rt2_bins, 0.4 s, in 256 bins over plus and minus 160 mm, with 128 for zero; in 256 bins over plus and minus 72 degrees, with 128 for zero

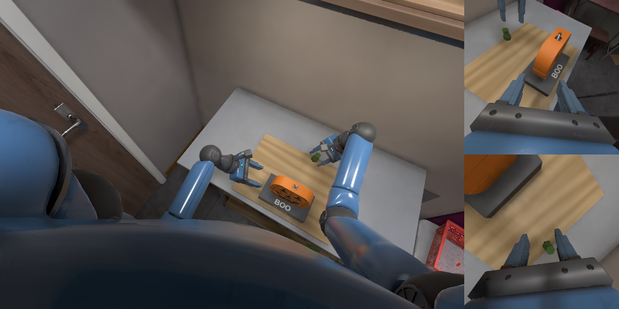R 550 -238 136, -2 31 -95, 74 65 20, 51. L 386 -10 169, 12 -79 -61, -99 -15 0, 64. Base. Camera 91 17 899, 44 12 -89, 26 -96 0

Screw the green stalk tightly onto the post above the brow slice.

0 155 116 104 111 125 153 116 128 128 128 128 128 128 80 128 128 128
